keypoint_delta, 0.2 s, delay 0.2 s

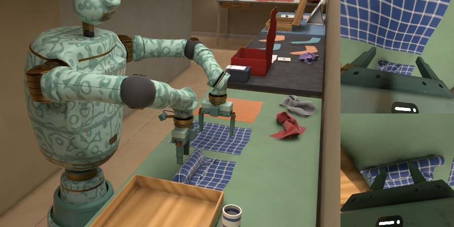R 43 649 1199, 0 100 0, 35 0 94, 61. L 177 629 1369, 0 100 0, 93 0 -37, 110. Base. Camera 1512, 0 38 93, 100 0 0

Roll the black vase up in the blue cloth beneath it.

R505507498501501500501501500 L500500500500500500500500500 B500500500
